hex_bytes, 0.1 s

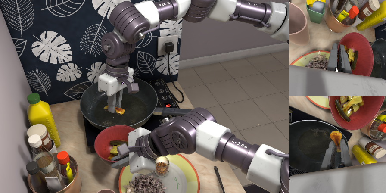R -106 589 615, -13 98 -13, -56 -18 -81, 16. L -99 639 448, -72 68 13, -9 -27 96, 6. Camera 761, -1 65 76, 100 1 0

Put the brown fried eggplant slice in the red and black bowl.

8DC8C780B7AD84E7C7DD28007FC7FC800800800FF6
